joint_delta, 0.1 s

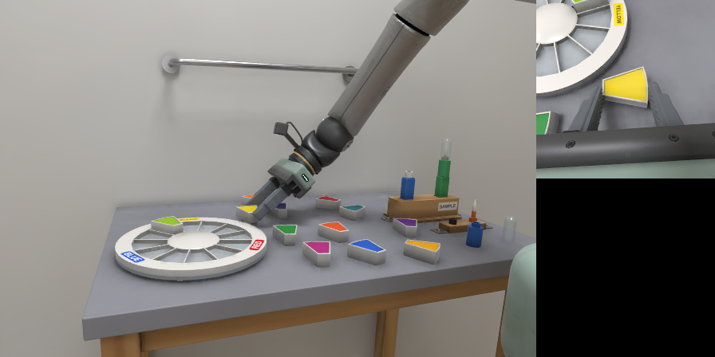R joints 2 61 17 86 54 44 52, 617 258 810, 0 75 -66, 100 0 0, 50. Torso joints 521. Camera -70 452 1009, 94 -30 -19, -30 -95 2

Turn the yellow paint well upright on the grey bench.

R501509501497502496493490
